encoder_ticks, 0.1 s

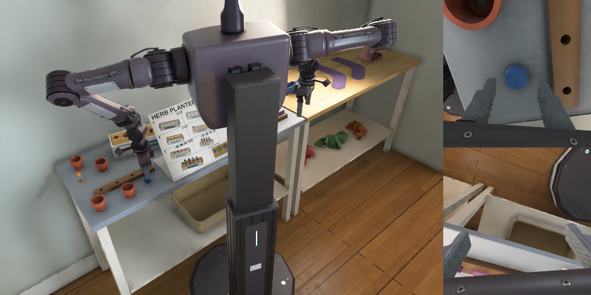R joints 68 100 -91 127 -69 -10 71, 277 -400 198, 0 0 -100, -70 72 0, 110. L joints 66 80 -121 118 -40 -27 33, 247 335 54, 0 0 -100, 99 11 0, 48. Torso joints 871. Base. Camera -915 315 985, 78 -21 -59, -29 -96 -4
2827,3188,1008,3495,1258,1929,2855,110,2799,2956,676,3389,1589,1746,2428,48,871,0,0,2048

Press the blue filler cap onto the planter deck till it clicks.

2827,3187,1008,3495,1258,1929,2855,110,2773,2926,668,3350,1629,1757,2416,48,871,0,0,2048
